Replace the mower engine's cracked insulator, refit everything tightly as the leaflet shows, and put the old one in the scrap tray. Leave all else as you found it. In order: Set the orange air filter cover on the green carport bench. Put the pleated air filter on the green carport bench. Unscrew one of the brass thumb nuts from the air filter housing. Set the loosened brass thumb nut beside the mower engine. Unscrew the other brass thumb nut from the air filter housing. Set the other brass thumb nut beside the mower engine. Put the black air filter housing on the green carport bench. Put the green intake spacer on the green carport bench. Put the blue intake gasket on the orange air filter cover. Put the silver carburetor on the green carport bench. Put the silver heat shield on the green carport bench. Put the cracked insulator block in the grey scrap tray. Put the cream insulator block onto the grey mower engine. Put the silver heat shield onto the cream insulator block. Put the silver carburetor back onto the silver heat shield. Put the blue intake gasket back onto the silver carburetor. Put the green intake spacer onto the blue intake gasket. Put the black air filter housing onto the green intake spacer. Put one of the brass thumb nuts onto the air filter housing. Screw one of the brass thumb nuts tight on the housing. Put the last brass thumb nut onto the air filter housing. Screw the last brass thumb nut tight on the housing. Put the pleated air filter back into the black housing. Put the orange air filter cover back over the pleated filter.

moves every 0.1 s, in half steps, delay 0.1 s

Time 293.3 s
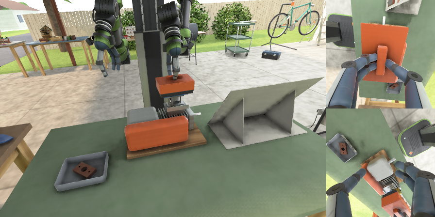C531 R443550423501600500528500596065t500458645i512540646m488540646e437554502 L510559419500600503520503402014t500517644i512486646m488486646e528547506

Lt500501500i500499500m500499500
L500488503t500502499i500497499m500497499
L504474505t500503499i500497499m500497499
L508458510500498500500t500508500i500490500m500490500
L524438524500496500500t500516500i500484500m500484500
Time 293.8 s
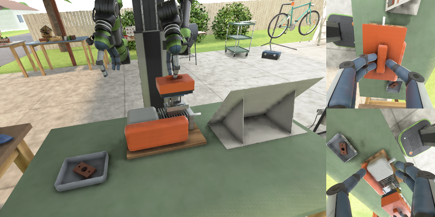C531 R443550423501600500528500596065t500458645i512540646m488540646e437554502 L510556419500600502520503402022t500521644i512482646m488482646e527546506

L540428540500492500500t500512501
L561432560500488500500i500491500m500491500
L573442573498486499500
L582458582498484499500
L585468584498484499500
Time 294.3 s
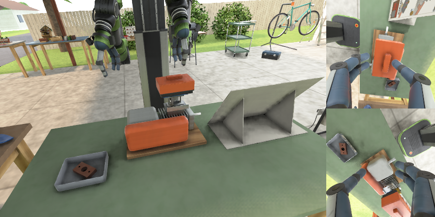C531 R443551423501600500528500596065t500458645i512540646m488540646e437554502 L520544428499600501526501403050t500534645i512467646m488467646e530546506

L589480586500482500500
L587486585500482500500
L577492578500484500500
L564496566498488499500
L542498544501492498500
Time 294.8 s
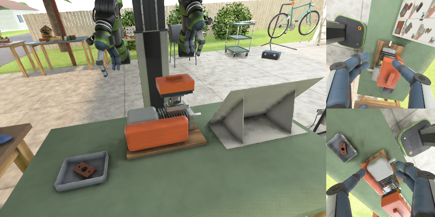C531 R443550423501600500528500596065t500458645i512540646m488540646e437554502 L536540444499600500537500407050t500534645i512467646m488467646e536551514

hold
L508500510501498498500
L502500504
hold
hold
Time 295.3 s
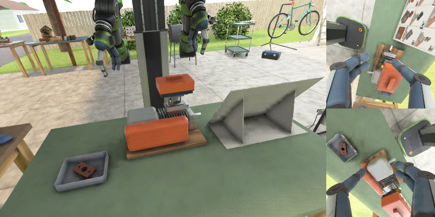C531 R443551423501600500528500596065t500458645i512540646m488540646e437554502 L540540448500600500539500408050t500534645i512467646m488467646e538552517

hold
hold
hold
hold
hold
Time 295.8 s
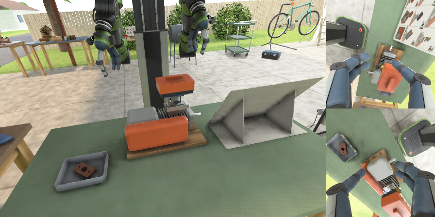C531 R443550423501600500528500596065t500458645i512540646m488540646e437554502 L541540448500600500539500408050t500534645i512467646m488467646e538552517

hold
hold
hold
hold
hold
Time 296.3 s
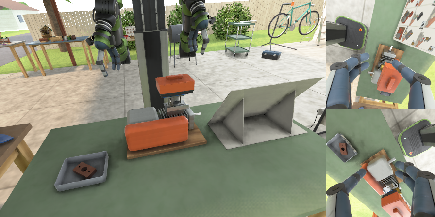C531 R443550423501600500528500596065t500458645i512540646m488540646e437554502 L540540448500600500539500408050t500534645i512467646m488467646e538552517

done
